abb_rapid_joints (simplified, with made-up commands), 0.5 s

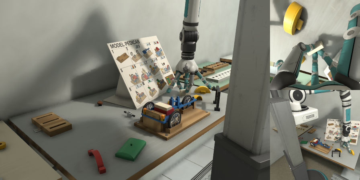R joints 20 78 94 1 8 -17, 485 -152 34, 0 0 -100, 100 -6 0, 14, tips 0 -14 147, 113 -37 129, 9 12 147, -9 13 147, -111 -36 131. Torso joints 976. Base. Camera -407 510 388, 87 -38 -31, -41 -91 0
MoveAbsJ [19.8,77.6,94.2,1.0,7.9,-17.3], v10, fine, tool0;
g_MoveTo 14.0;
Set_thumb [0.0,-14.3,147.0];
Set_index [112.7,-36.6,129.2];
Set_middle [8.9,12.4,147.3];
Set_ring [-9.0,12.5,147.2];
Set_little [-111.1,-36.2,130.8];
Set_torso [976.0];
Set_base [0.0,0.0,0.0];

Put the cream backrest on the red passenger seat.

Set_thumb [0.0,19.9,118.6];
Set_index [106.4,-34.5,134.5];
Set_middle [-10.3,-14.9,123.0];
Set_ring [10.2,-13.9,122.9];
Set_little [-106.9,-34.7,134.5];
Set_base [0.0,-0.2,0.0];
